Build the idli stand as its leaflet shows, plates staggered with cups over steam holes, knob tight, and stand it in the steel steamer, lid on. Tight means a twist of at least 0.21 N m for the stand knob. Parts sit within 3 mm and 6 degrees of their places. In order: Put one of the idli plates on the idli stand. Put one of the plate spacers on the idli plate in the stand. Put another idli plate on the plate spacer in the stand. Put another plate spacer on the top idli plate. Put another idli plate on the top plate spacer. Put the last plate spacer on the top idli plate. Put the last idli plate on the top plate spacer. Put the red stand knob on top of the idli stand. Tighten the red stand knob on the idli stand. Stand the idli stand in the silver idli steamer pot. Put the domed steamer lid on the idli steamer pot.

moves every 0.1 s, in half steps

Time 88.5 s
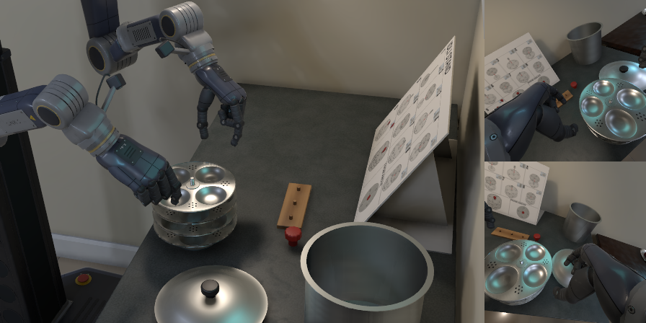C533 R455675492514596524588499453033t516513624i515579625m506543574r490540566l478539560e366664527 L481675541488596476411500546032t517485625i515420625m507456574r490460566l479461560e417664616

R495476497t499500500 L500476504
L499492502
R497498501
R499498502
hold
B501493503
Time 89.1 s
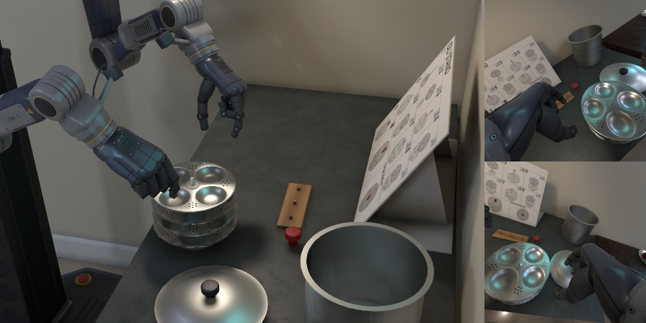C533 R454672492513596525588500453034t515513624i515580625m506543574r490540566l478539560e368664525 L481672541488596476411500546033t515486624i515420625m507456574r490460566l479461560e419663615

B504481507
B507468511
B509458515
B511449518
B513444520
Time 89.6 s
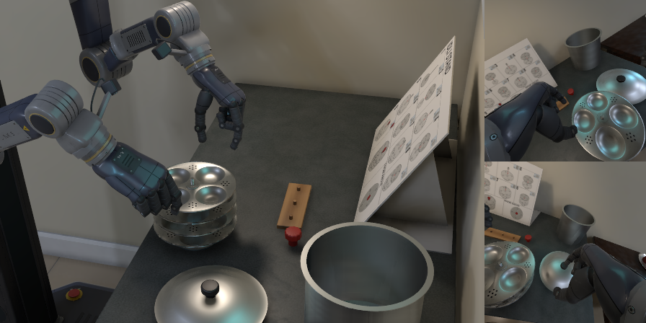C533 R456672480512596525590500457034t515513624i515580625m506543574r490540566l478539560e368664507 L480672530488596475409500543033t515486624i515420625m507456574r490460566l479461560e415663598

B513443521
B512444520
B511449519
B510456516
B507466512
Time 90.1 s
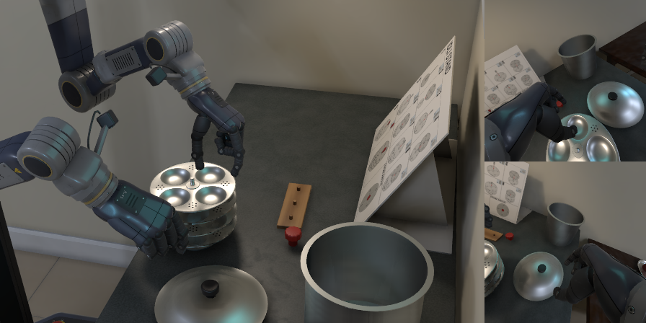C533 R460672453510596526593500464034t515513624i515580625m506543574r490540566l478539560e371664477 L481672505491596475406500535033t515486624i515420625m507456574r490460566l479461560e410663572

B504478508
hold
hold
hold
hold
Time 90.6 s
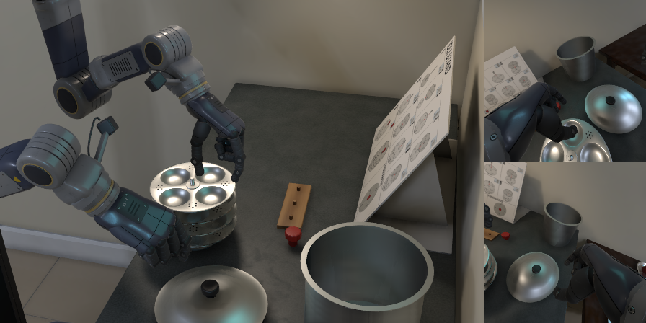C533 R461672450510596526594500466034t515513624i515580625m506543574r490540566l478539560e371664472 L481672502491596475406500534033t515486624i515420625m507456574r490460566l479461560e409663567

hold
hold
hold
hold
hold
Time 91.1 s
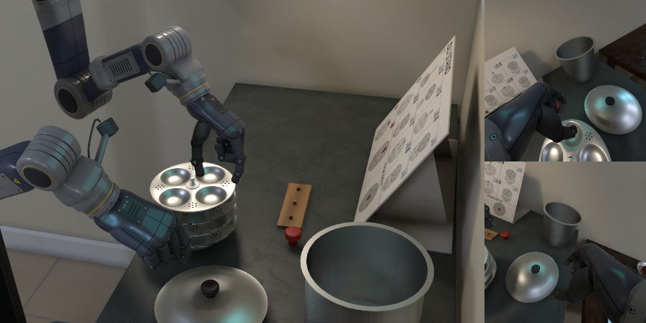C533 R461672450510596526594500465034t515513624i515580625m506543574r490540566l478539560e371664472 L481672502491596475406500534033t515486624i515420625m507456574r490460566l479461560e409663567

hold
R514506519497498501500 L503498521494502501500
R531514536494494501500 L509500541488502504500
R548520554493490500500 L516500565482504510500
R561524567490488501500 L520502581478506512500
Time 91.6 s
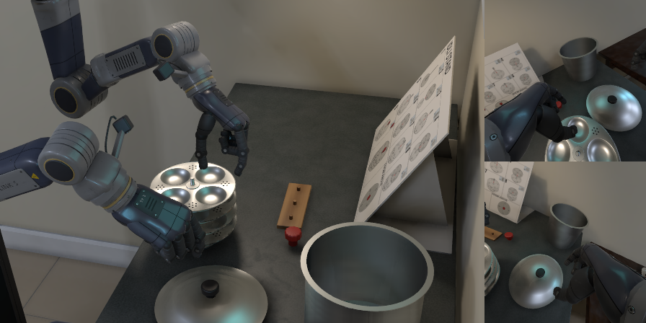C533 R467675456508597523595499470034t515513624i515580625m506543574r490540566l478539560e373664470 L483672510487594467407499536034t515486624i515420625m507456574r490460566l479461560e407664569

R566526575490488501500 L523502588475506510500
R564526574490488501500 L521502587475506510500
R564526571490488501500 L519500586475506513500
R564526571490488501500 L520500584475506513500
R565526572490488501500 L520500584476506511500
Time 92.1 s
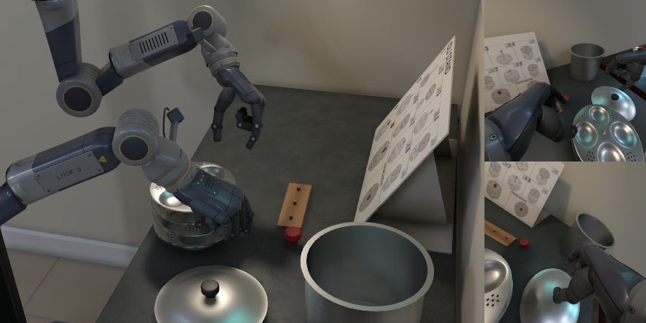C533 R486682476504599515598499481033t515513624i515580625m506543574r490540566l478539560e387664465 L489672532475581448409498541034t515486624i515420625m507456574r490460566l479461560e409663570

R565528572490488501500 L520502584476506511500
R564526571491488499500 L520502584476506511500
R564526571493488500500 L520500584476504511500
R564526571492488502500 L520500584476504511500
R562528570490488501500 L521504582476506511500
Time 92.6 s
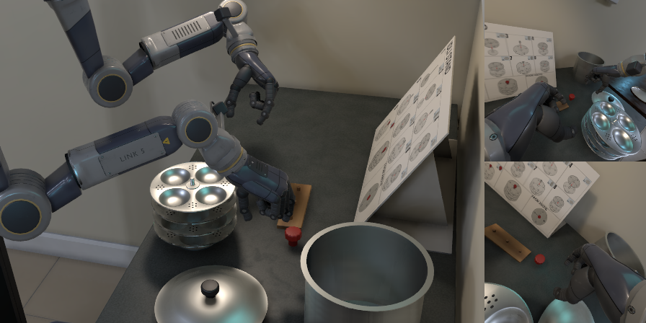C533 R504690495500600506600500493033t515513624i515580625m506543574r490540566l478539560e406658466 L494672555464564432411499546034t515486624i515420625m507456574r490460566l479461560e423660574

R560536566491488499500 L520510581476506511500
R554544560493488500500 L518518573477506509500
R531544536 L507526545487504506500
R509540513 L500530514
R497524498501500498500 L497520498502500501500
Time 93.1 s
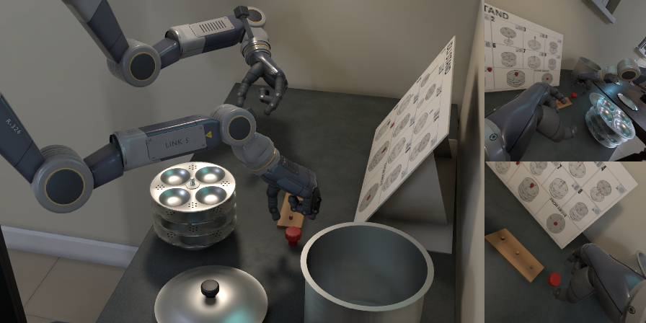C533 R516702508499600500600501500033t515513624i515580625m506543574r490540566l478539560e419652471 L498677570457550425413500549034t515486624i515420625m507456574r490460566l479461560e434655582

hold
R498500496
hold
R498502499t500501500i500499500
R498512499t500506500i501494500m500500499r500500499l501500499
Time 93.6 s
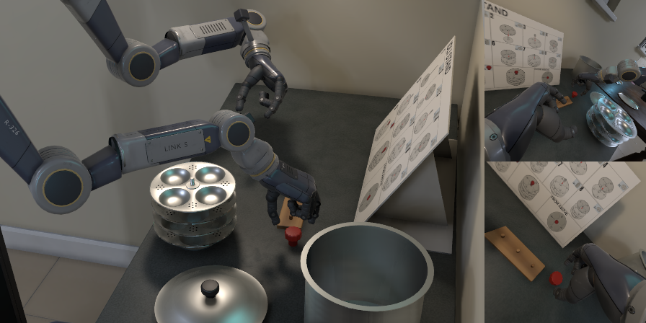C533 R515703508500600500600500501033t515513624i515580625m506543574r490540566l478539560e419652471 L498678570457550425413500550034t515486624i515420625m507456574r490460566l479461560e434655582

R498528496t500503500i500497500m500500501r500500501l501500500
R498536496t500504500i500496500m501500500r500499500 L497498498
R497534498t500499500i500501500m500500501r500500501
R498518499501500498500
R498504499t500499500i500501500
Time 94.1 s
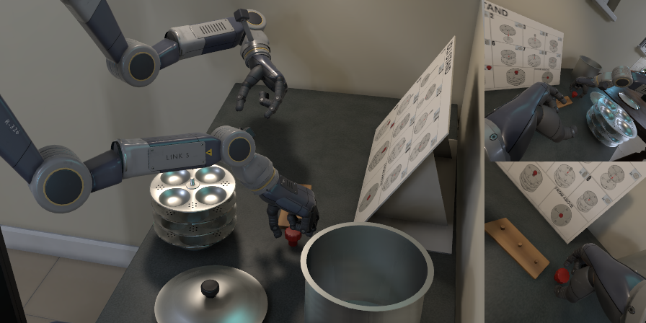C533 R515711507500600500600500501028t515517624i515576625m506543574r490540566l479539560e419652472 L498678570457550425413500549034t515486624i515420625m507456574r490460566l479461560e434655582

hold
Rt500504500i500496500
Rt500505500
Rt500505500i500496500
Rt500505500i500496500
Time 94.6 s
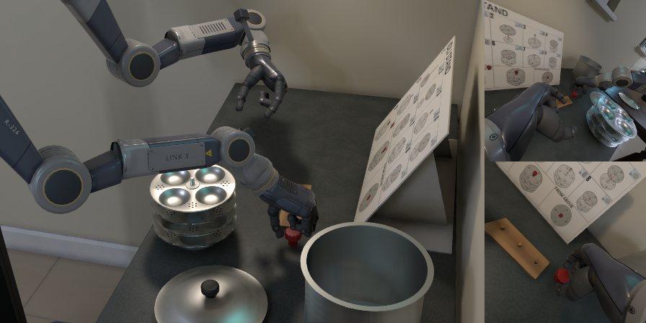C533 R515711507500600500600500501023t515521624i515574625m506543574r490540566l479539560e419652472 L498678570457550425413500549034t515486624i515420625m507456574r490460566l479461560e434655582

Rt500504500i500496500
Rt500504500i500496500
Rt500504500i500496500
Rt500505500i500496500
Rt500505500i500496500
Rt500503499i500497499
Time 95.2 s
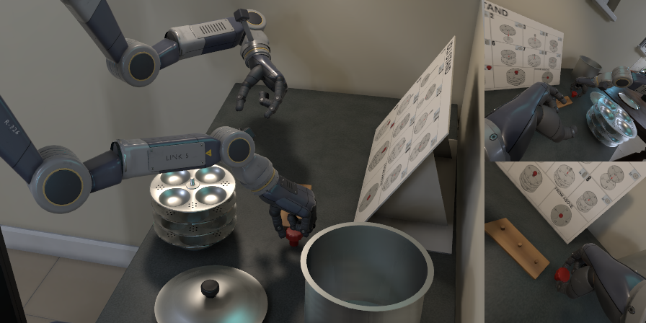C533 R515711507500600500600500501015t515526625i515569626m506543574r490540566l479539560e419652472 L498678570457550425413500549034t515486624i515420625m507456574r490460566l479461560e434655582

Rt501508498i501492498m500500498r500500498l500500498
Rt501513496i502487496m500500497r500500497
R498496499t501514496i502486496m500500497r500500497l500500497
R498484499t501514496m500500497r500500497
R496468500500498500500m500500497r500500497l501500497
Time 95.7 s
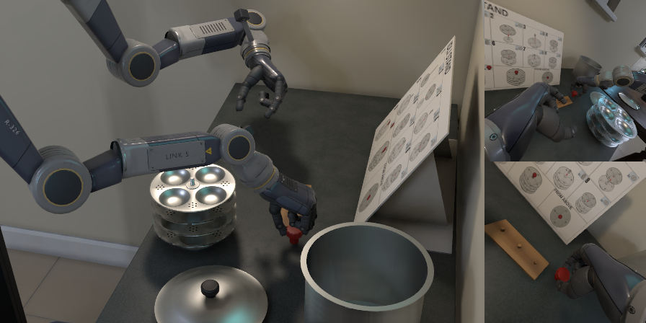C533 R515709507500600500600500501013t515528624i516568625m506543570r490540562l479539556e419652471 L498678570457550425413500549034t515486624i515420625m507456574r490460566l479461560e434655582

R488448500500488500500m500500497r500500497
R480434502500476500500m500500497r500500497l501501498
R475432503500470500500m500500497r500500497l500500498
R472434503500466500500
R469438504500464500500m500500497r500501498l500500498
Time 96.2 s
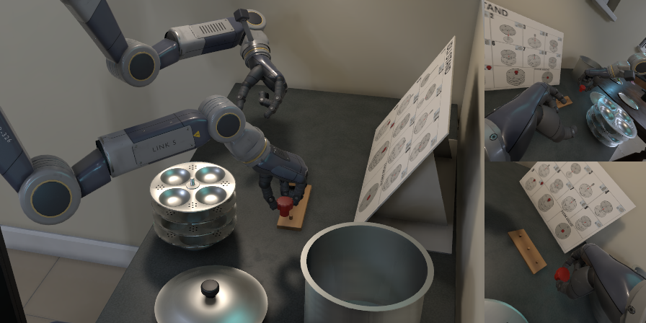C533 R510692509501600500597499525013t515528624i516568625m506543566r490540558l479539553e415654468 L498678570457550425413500550034t515486624i515420625m507456574r490460566l479461560e434655582

R469440504500464500500
R465446504499464502500
R461452506499464502500m500501498r499501499l500501499
R455460507502466501500
R450468508502466501500
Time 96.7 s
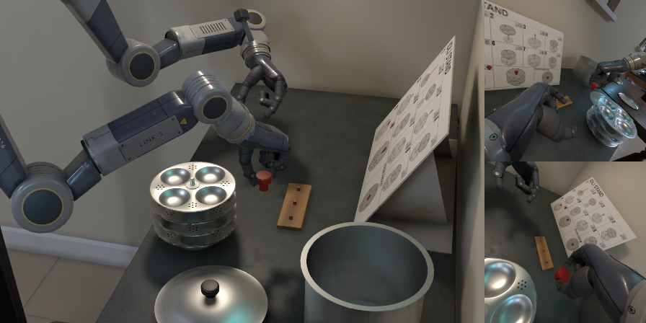C533 R500679510501600500583499556013t515528624i516568625m506544563r490541557l478541551e413655464 L498678570457550425413500550034t515486624i515420625m507456574r490460566l479461560e434655582

R442480509500464500500m500501500r500501499l500501499
R439488511500464500500
R433492512501464503500
R431492511501466503500
R433490512500466500500
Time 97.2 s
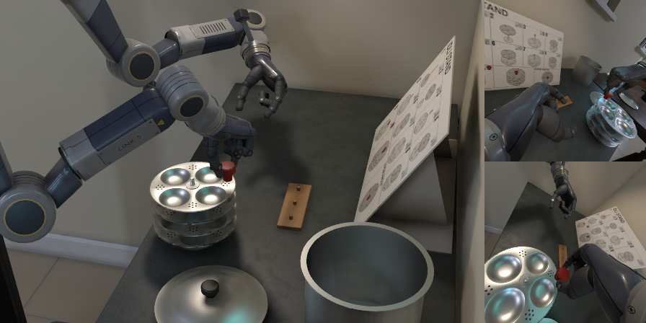C533 R483676514501600500560499580014t515528624i516568625m506545563r490542556l478542551e407658462 L498678570457550425413500550034t515486624i515420625m507456574r490460566l479461560e434655582

R434486510500464500500
R437480510499464502500e495502490
R441478510499468502500
R458494506500476500500
R475512503502486501500
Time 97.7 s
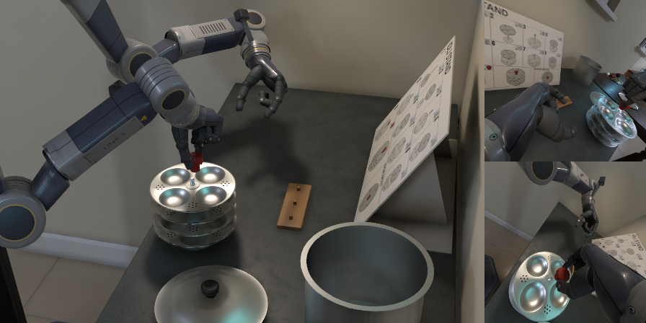C533 R469673517501600500536500593014t515528624i516568625m506545563r490542556l478542551e403659461 L498678570457550425413500549034t515486624i515420625m507456574r490460566l479461560e434655582

R488512500
hold
R498500499499500502500
hold
R498498499
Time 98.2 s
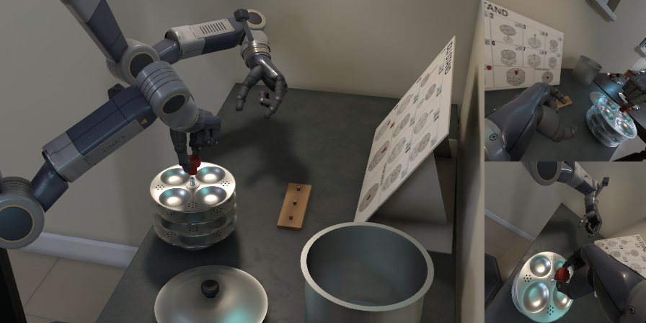C533 R468674517500600500534500594014t515528624i516568625m506545563r490542556l478542551e402660461 L498678570457550425413500549034t515486624i515420625m507456574r490460566l479461560e434655582

hold
R499504494
R498508492
R498510492
R497512493
R497512498
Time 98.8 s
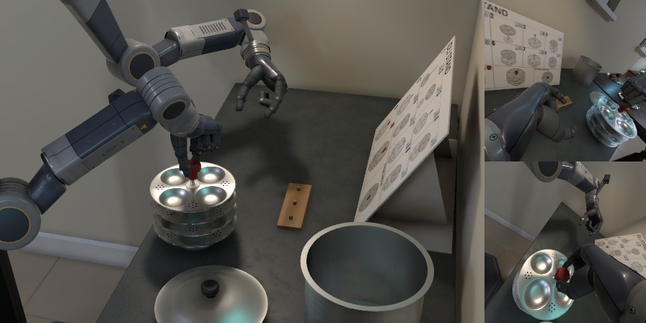C533 R468677516500600500534500594014t515528624i516568625m506545563r490542556l478542551e401660461 L498678570457550425413500549034t515486624i515420625m507456574r490460566l479461560e434655582

R497512501
R496512500
R496514500t503514496i501488497r500501500
hold
hold
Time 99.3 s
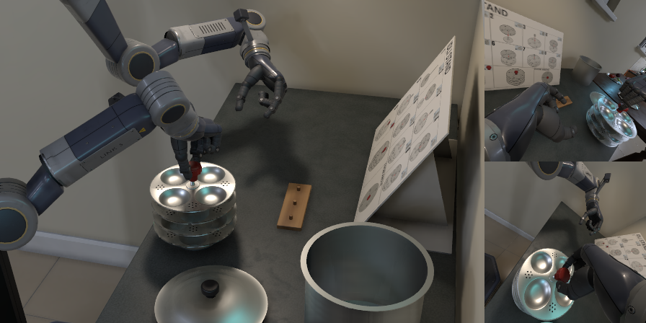C533 R468677515500600501534499594014t515527624i516567624m506545563r490543556l478542551e400660461 L498678570457550425413500550034t515486624i515420625m507456574r490460566l479461560e434655582

hold
R496502500
R494494501
R495488504
R497484505
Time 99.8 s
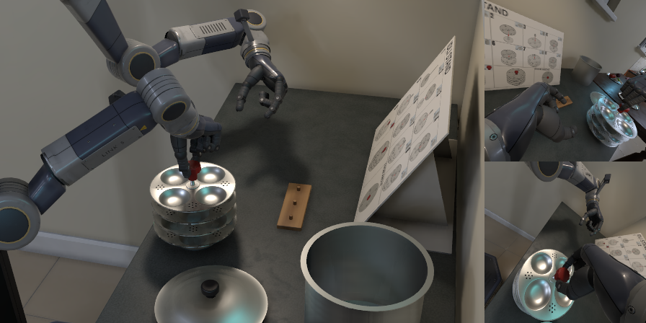C533 R468677516500600500534500594014t517527624i515567625m506545563r490543556l478542551e401660461 L498678570457550425413500549034t515486624i515420625m507456574r490460566l479461560e434655582

R498488503
hold
hold
Rt500514497
hold
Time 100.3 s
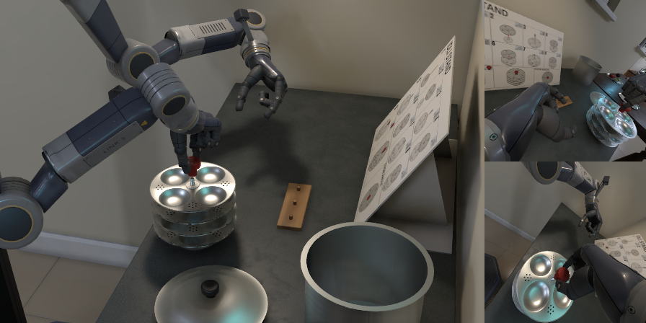C533 R468675517500600500534500594014t517527624i515568625m506545563r490543556l478542551e402660461 L498678570457550425413500549034t515486624i515420625m507456574r490460566l479461560e434655582

hold
R497502498
R495504497
R495506497
R497508498
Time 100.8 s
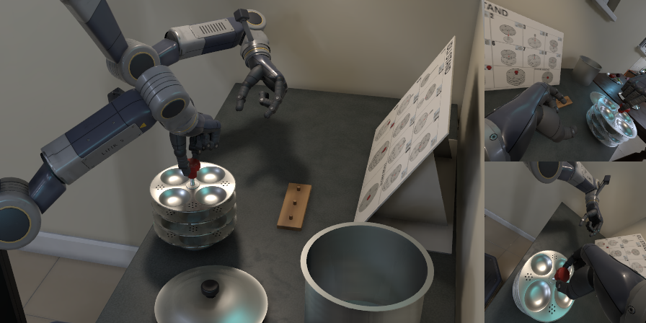C533 R468676516500600500534500594014t516527624i515568625m506545563r490543556l478542551e401660461 L498678570457550425413500549034t515486624i515420625m507456574r490460566l479461560e434655582

R498512499
R498512499
R498510499
R498506499
hold
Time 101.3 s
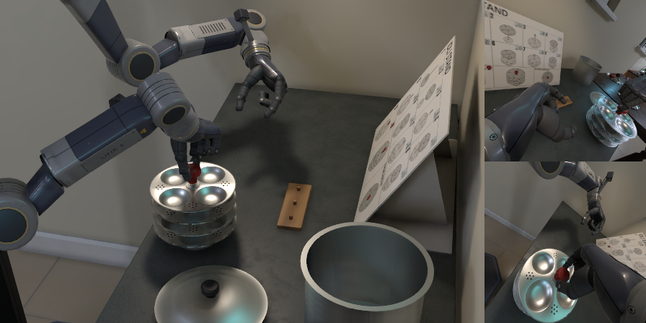C533 R468679516500600500534500594014t516527624i515568625m506545563r490543556l478542551e400661461 L498678570457550425413500549034t515486624i515420625m507456574r490460566l479461560e434655582

hold
hold
R497502498
hold
hold
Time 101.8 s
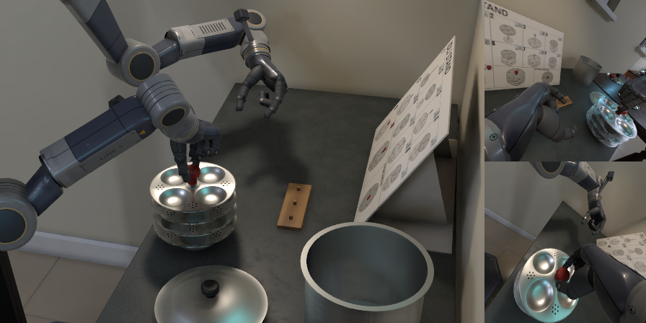C533 R468679516500600500534500594014t516527624i515568625m506545563r490543556l478542551e399661461 L498678570457550425413500549034t515486624i515420625m507456574r490460566l479461560e434655582

R498500499
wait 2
R498500499501524498500t500516495i502485496
R498502499501550498500t500517495i502484496
R497504501500574500500
R498504499499592502500
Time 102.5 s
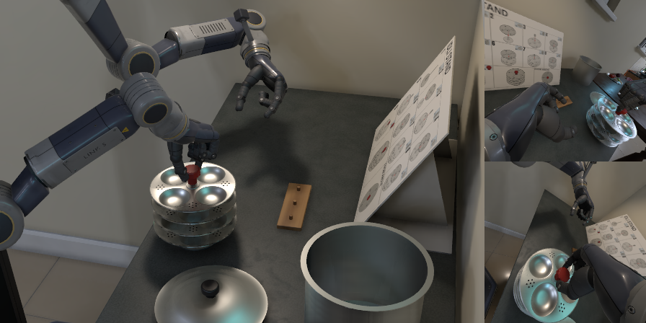C533 R467680516500600500563500578014t515527624i516567625m506545563r490543556l478542551e392663463 L498678570457550425413500550034t515486624i515420625m507456574r490460566l479461560e434655582

R498504499500600500500
R500504500498602499500
R500504500500602500500
R499504497500602500500
R499504497500602500500
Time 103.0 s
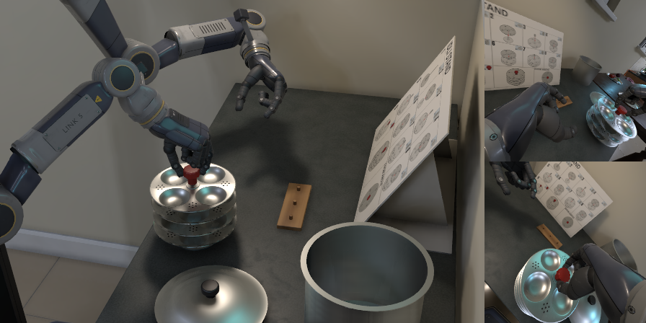C533 R468680517500600501600500495014t514527624i515567625m506545563r490543556l478542551e391663467 L498678570457550425413500550034t515486624i515420625m507456574r490460566l479461560e434655582

R500504500497600501500
R498504499497580501500
R499504497500556500500t503513497i501489497
R498502496500530500500t502504499i501496499
R498500496499506502500t501499500i500501500
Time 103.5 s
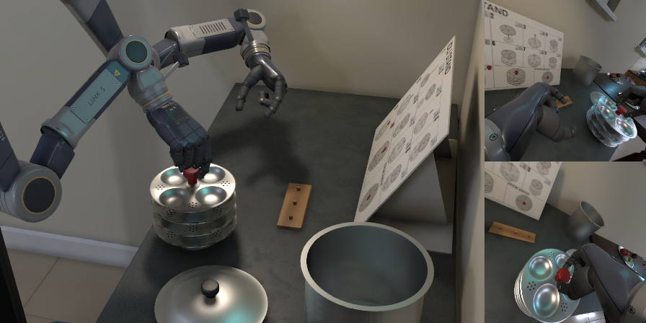C533 R468680517501600500578499438015t513526624i515567625m506545563r490543556l478542551e404659475 L498678570457550425413500549034t515486624i515420625m507456574r490460566l479461560e434655582

R498502496499478502500t500498500i500502500
R497502498500452500500t500497500i500503500
R496500500500426500500t500497500i500504500
R497498498500406500500t501495500i500504500m500499505r500498503l500499503
R497498498500398500500m500500506r500498506
